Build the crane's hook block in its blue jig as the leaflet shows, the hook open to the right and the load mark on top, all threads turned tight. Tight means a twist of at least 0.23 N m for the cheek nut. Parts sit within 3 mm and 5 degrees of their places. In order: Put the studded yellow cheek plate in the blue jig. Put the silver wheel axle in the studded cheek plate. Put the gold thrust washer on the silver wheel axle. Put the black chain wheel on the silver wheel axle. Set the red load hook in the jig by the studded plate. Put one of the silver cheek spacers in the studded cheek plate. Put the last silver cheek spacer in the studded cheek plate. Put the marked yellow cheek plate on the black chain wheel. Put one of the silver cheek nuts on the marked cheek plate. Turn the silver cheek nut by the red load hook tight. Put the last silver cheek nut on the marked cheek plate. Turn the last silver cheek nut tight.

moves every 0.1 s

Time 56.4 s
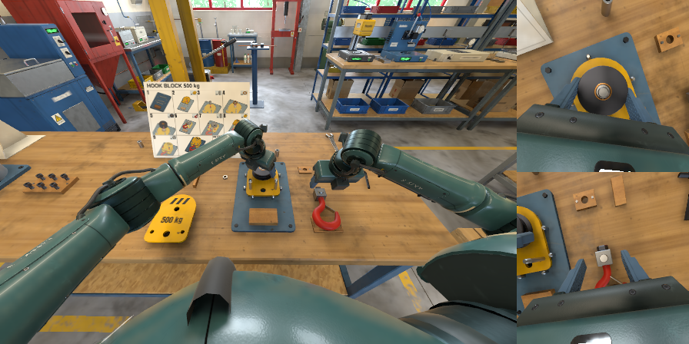C544 R554602343500593537600500501064e618568286 L508610369523592533582499443077e443565298 E489544

L501502501
L501501500
hold
L500501500
hold
L500500501
L500500502
hold
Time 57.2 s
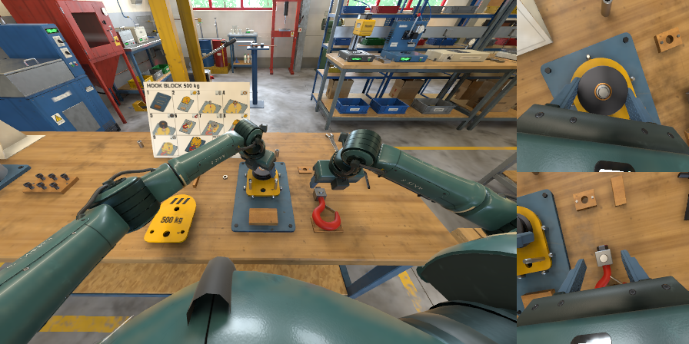C544 R554602343500593537600500501064e618568286 L508610369523592532582499443077e443565298 E489544

L501500503
hold
L502500502
hold
L503500501
L504500500
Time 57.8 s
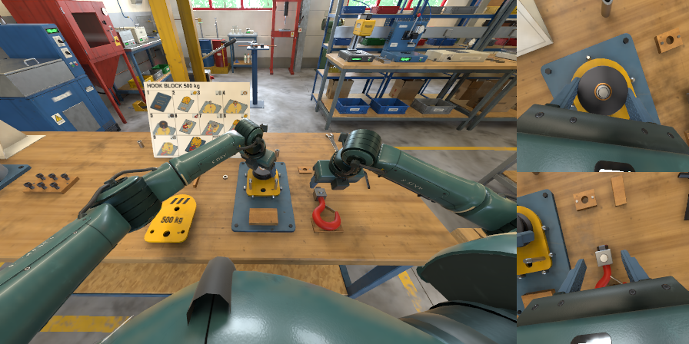C544 R554602343500593537600500501064e618568287 L509610370523592532582499443077e444564299 E489544

hold
L504500499
L504500498
L505500497
L504500496
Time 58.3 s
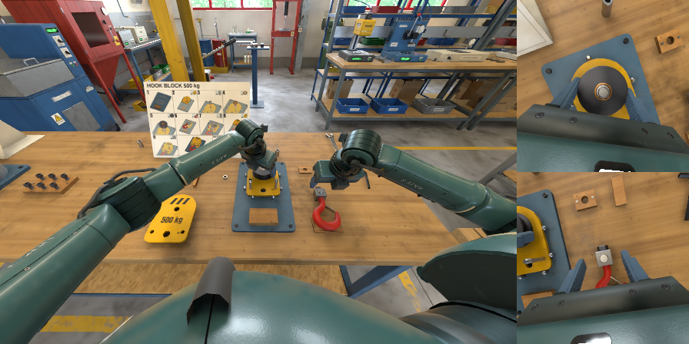C544 R554602343500593537600500501064e618568286 L509610369522592533583500444077e443564298 E489544

hold
L503500496
hold
L501501497
hold
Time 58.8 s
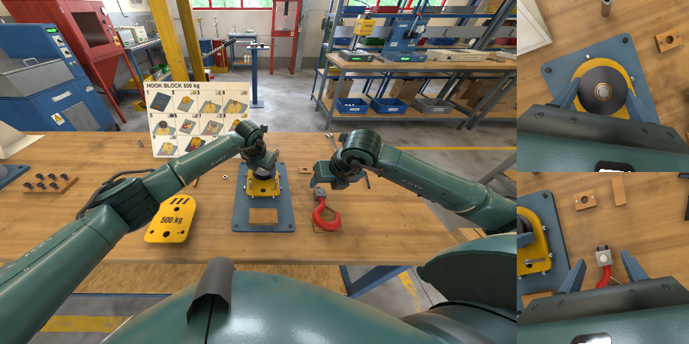C544 R554602343500593537600500501064e618568286 L509610369523591534583500444077e442565298 E489544

L500501498
L499501498
L498501499
L498501501
hold
